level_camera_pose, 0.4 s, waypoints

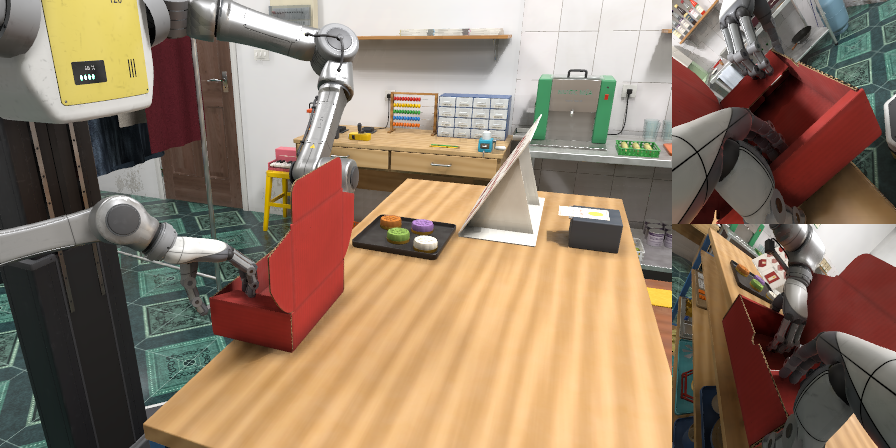R -208 450 826, 24 97 3, 87 -23 43, 69, tips 12 8 134, 25 93 135, 7 95 135, -11 94 132. L -46 497 959, 9 100 -4, 47 -1 88, 66, tips 12 -10 134, 25 -92 135, 6 -91 135, -12 -92 131. Base. Camera 1366, -1 35 94, 100 1 0
R448612457524597503587477543069t500500500i500500500m500500500r500500500 L489624490509600496547499588066t500500500i500500500m500500500r500500500 B500500500

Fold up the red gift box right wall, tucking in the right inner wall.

R451614454519598503580482557064t500503500i500498500m501496501r500498500 L488627490510599499547496588069i502493501m500498500
